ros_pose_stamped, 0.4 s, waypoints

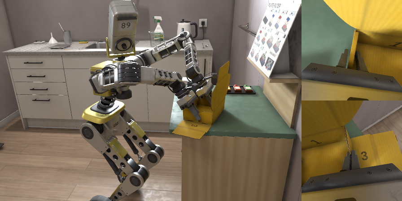R 499 -113 831, 59 -5 -80, -8 -100 0, 2. L 534 97 822, 58 9 -81, -9 -98 -17, 24. Base. Camera 757 -1172 1348, -40 84 -37, 91 41 -4
right_pose: {position: {x: 0.4988, y: -0.1133, z: 0.8312}, orientation: {x: 0.949, y: -0.039, z: 0.314, w: 0.013}}
right_gripper: {position: 0.0023}
left_pose: {position: {x: 0.5344, y: 0.0969, z: 0.8218}, orientation: {x: -0.948, y: 0.066, z: -0.303, w: 0.066}}
left_gripper: {position: 0.0237}
base: {forward: 0.0000, left: 0.0000, turn_left: 0.000}

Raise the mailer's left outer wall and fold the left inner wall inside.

right_pose: {position: {x: 0.4975, y: -0.1136, z: 0.8263}, orientation: {x: 0.951, y: -0.035, z: 0.308, w: 0.014}}
right_gripper: {position: 0.0123}
left_pose: {position: {x: 0.5362, y: 0.0971, z: 0.8092}, orientation: {x: -0.948, y: 0.059, z: -0.308, w: 0.055}}
left_gripper: {position: 0.0193}
base: {forward: 0.0000, left: -0.0001, turn_left: 0.000}
